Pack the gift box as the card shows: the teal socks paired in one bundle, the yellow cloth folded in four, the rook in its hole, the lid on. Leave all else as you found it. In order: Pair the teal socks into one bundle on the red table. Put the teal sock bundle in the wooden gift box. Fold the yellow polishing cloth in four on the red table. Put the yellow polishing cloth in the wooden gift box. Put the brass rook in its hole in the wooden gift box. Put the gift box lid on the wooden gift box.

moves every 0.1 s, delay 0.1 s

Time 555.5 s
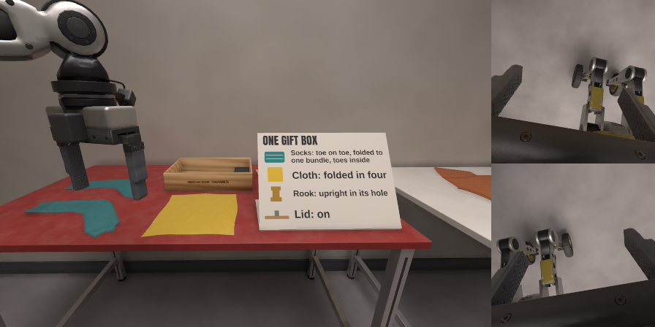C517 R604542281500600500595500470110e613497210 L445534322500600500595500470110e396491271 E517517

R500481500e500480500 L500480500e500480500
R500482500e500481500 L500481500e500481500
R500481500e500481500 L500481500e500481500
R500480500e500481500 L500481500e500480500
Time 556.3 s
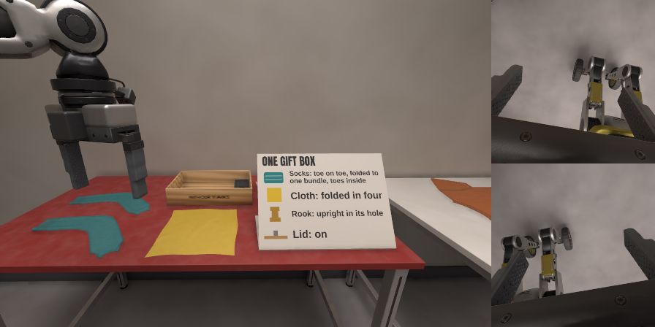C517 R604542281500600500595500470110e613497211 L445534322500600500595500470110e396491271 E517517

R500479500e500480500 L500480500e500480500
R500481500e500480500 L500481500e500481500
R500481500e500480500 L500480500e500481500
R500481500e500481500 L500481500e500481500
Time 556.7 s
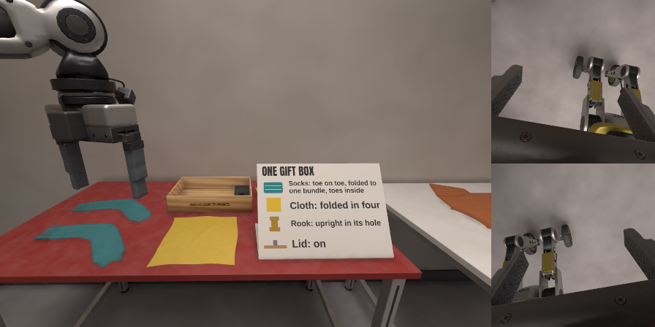C517 R604542281500600500595500470110e613497211 L445534322500600500595500470110e396491271 E517517

R500481500e500481500 L500481500e500481500
R500482500e501481500 L500482500e500481500
R500481500e501480500 L500481500e500480500
R500479500e500479500 L500480500e500479500
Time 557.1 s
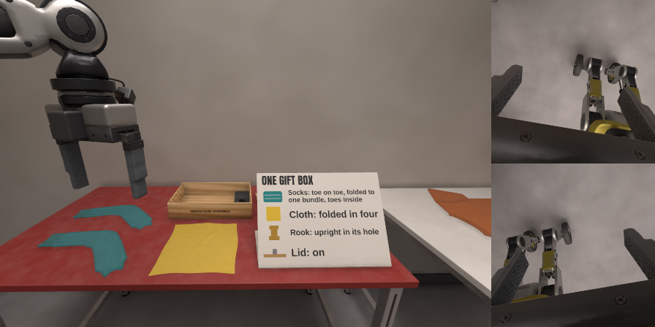C517 R604543281500600500595500470110e613497211 L445534322500600500595500470110e396491271 E517517

R500479500e500479500 L500479500e500479500
R500479500e500479500 L500479500e500480500
R500482500e501481500 L500482500e499481501
R500486500e502482500 L500486500e498482501
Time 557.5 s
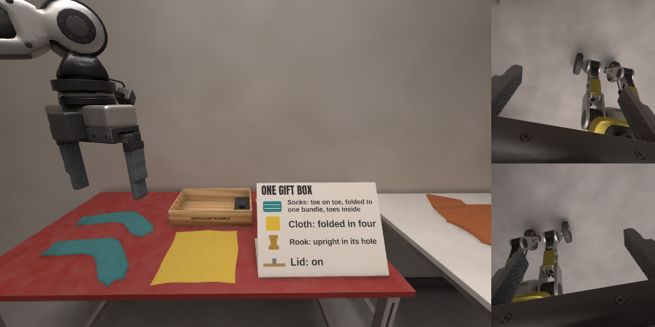C517 R604542281500600500595500470110e613497211 L445534322500600500595500470110e396491271 E517517

R500492500e501488500 L500491500e499488501
R500497500 Le500495500
hold
hold
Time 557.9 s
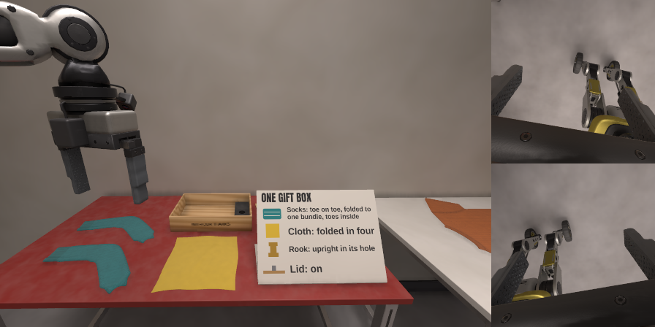C517 R604545281500600500595500470110e613499210 L445536322500600500595500470110e396492271 E517517

hold
B500500504
B500500511
B500500520
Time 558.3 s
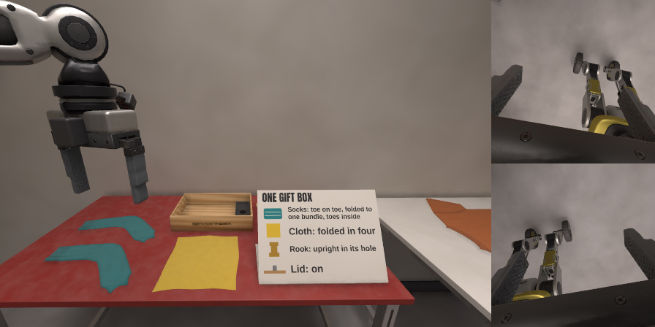C517 R604544281500600500595500470110e613499210 L445536322500600500595500470110e396492271 E517517

B500500528
L499500500 B500500536
R499499501 B500500544
B500500551
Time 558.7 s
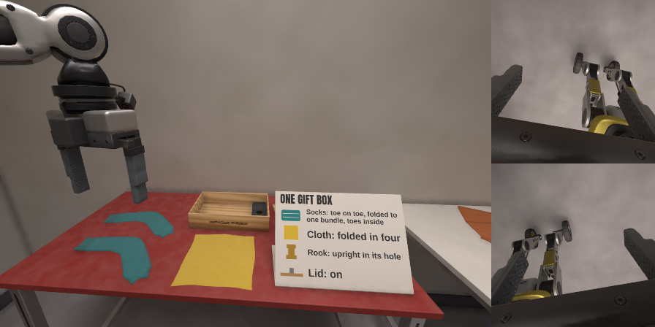C517 R603544281500600500595500470110e613498211 L445536322500600500596500470110e396492271 E517517

B500500558
R500500500 B500500564
B500500569
L499500499 B500500572
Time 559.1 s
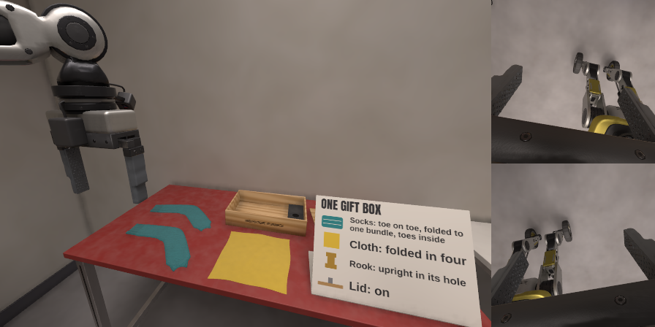C517 R603544282500600500595500470110e613498211 L445536322500600500595500470110e396493271 E517517

B500500576
B500500579
B500500581
B500500582
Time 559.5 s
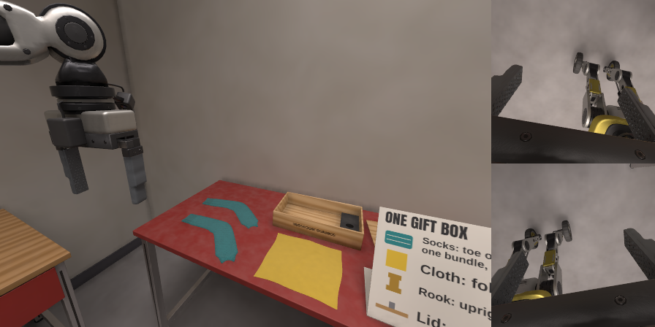C517 R603544282500600499595500470110e613498211 L445536322500600500595500470110e395493271 E517517

B500500582
B500500580
B500500578
R500500500 B500500576
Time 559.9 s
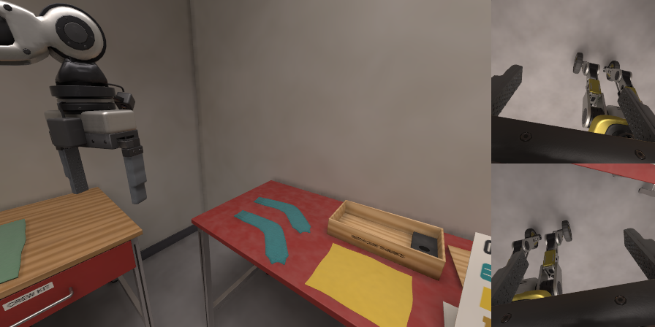C517 R603544282500600499595500470110e613498211 L445536322500600500595500470110e395493271 E517517

B500500572
B500500567
B500500562
B500500556
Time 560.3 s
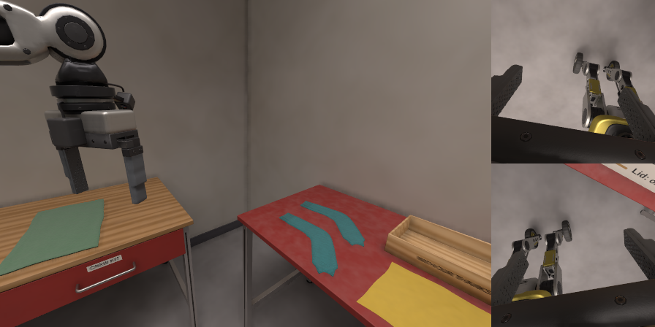C517 R603544282500600499595500470110e613498211 L445536322500600500595500470110e395493271 E517517

B500500550
L501500501 B500500542
B500500535
R501500499 B500500527
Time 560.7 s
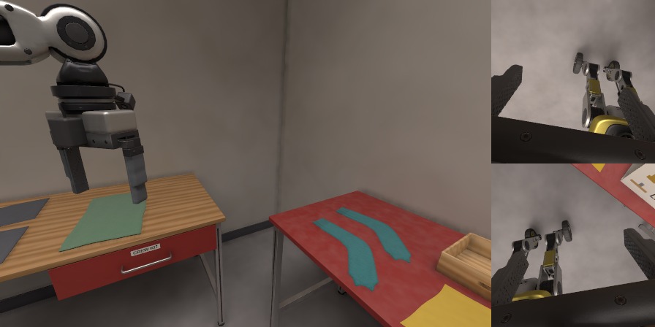C517 R603544282500600500595500470110e613498211 L445536322500600500595500470110e396493271 E517517

B500500518
R501500499 L501499500 B500500509
B502500503
B507500500
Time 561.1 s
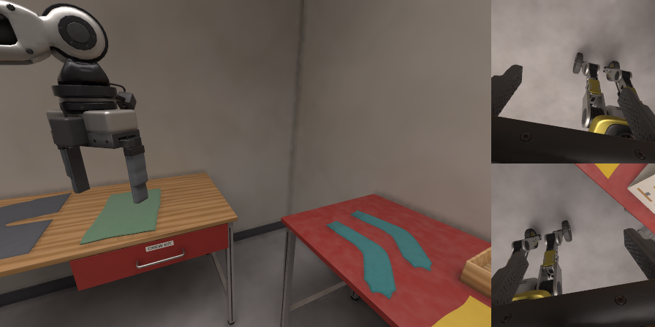C517 R604544281500600500595500470110e613499211 L446536322500600500595500470110e396492271 E517517

B514500499
B523500499
B531500500
B538500500
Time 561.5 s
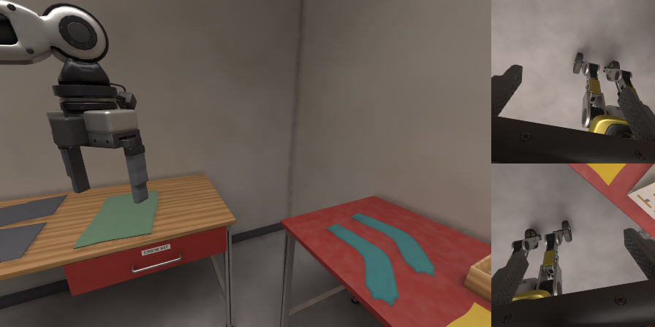C517 R604544281500600500595500470110e613499211 L446535322500600500595500470110e396492271 E517517

B543500500
B549500500
B555500499
B560500499
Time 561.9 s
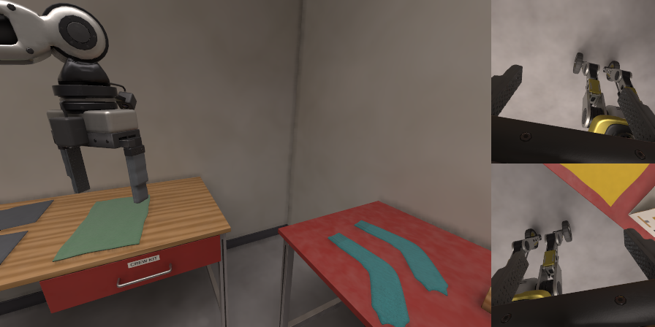C517 R604544281500600500595500470110e614499211 L446535322500600500595500470110e396492271 E517517

B563500499
B566500500
B569500500
B571500499
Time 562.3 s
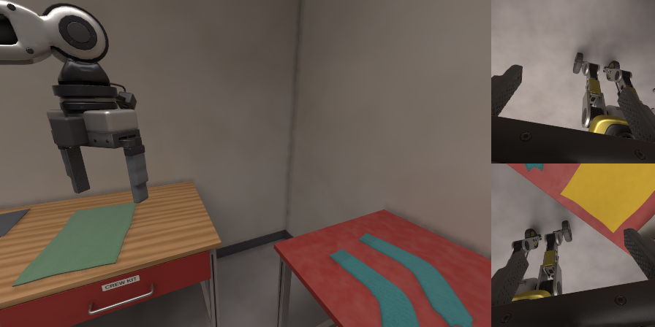C517 R604544281500600500595500470110e613499211 L446536322500600500595500470110e396492271 E517517

B571500499
B570500499
B569500499
B567500499
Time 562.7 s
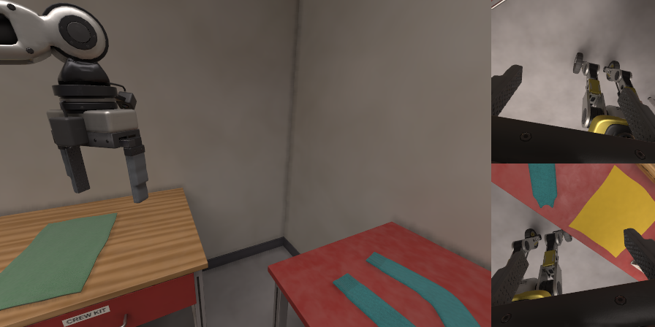C517 R604544281500600500595500470110e613499210 L446536322500600500595500470110e396492271 E517517

B565500500
B561500500
B557500499
B551500499
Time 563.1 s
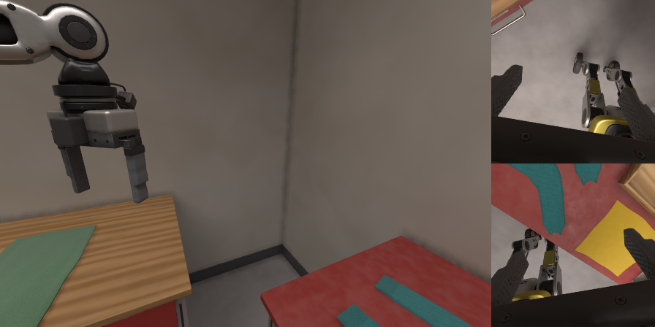C517 R604544281500600500595500470110e613499210 L445536322500600500595500470110e396492271 E517517

L500500499 B546500500
B539500500
B532500500
B525500500
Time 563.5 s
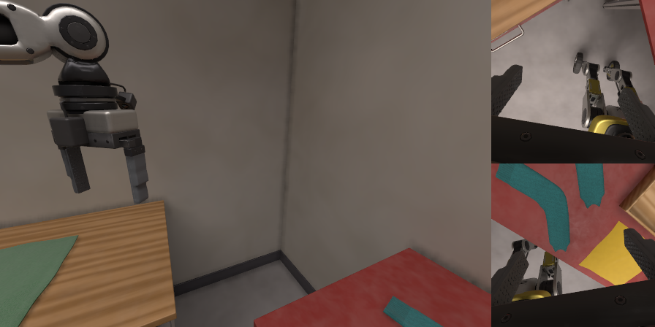C517 R604544281500600499595500470110e613499210 L446536322500600500595500470110e396492270 E517517

B518500500
B510500499
B504500498
B500500492
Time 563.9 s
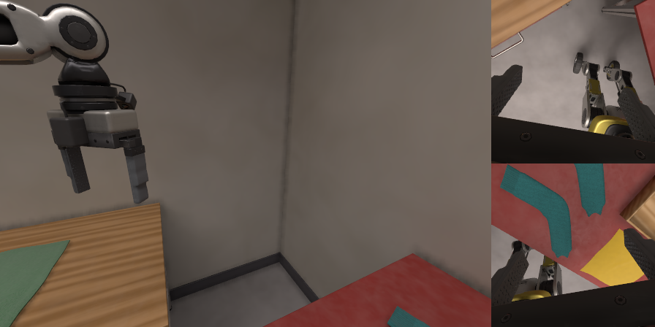C517 R604544281500600500595500470110e613499210 L446536322500600500595500470110e396492271 E517517

B499500482
B500500471
B501500461
R501500499 L501500501 B501500451
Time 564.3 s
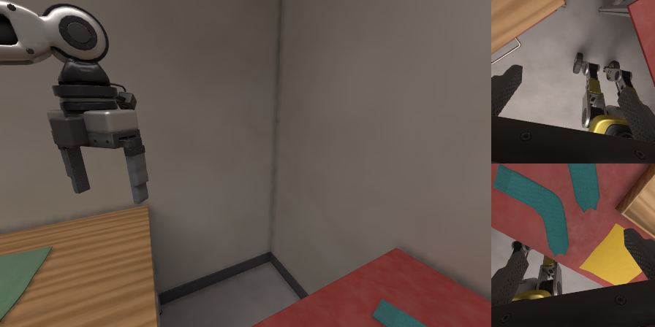C517 R604544281500600500595500470110e613499210 L446536322500600500595500470110e396492271 E517517

B500500443
B500500436
B500500430
L501500500 B500500426
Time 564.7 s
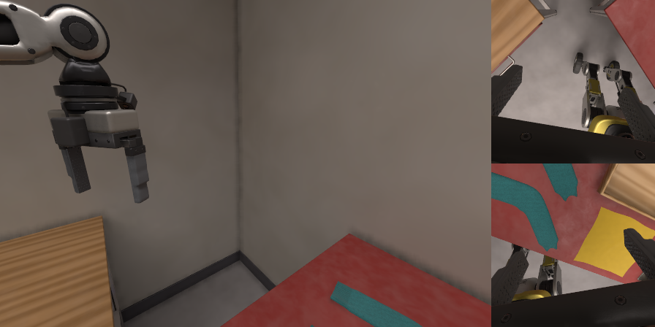C517 R604544281500600500595500470110e614499210 L446536322500600500595500470110e396492271 E517517

B500500423
R500500499 B500500422
B500500422
B500500423
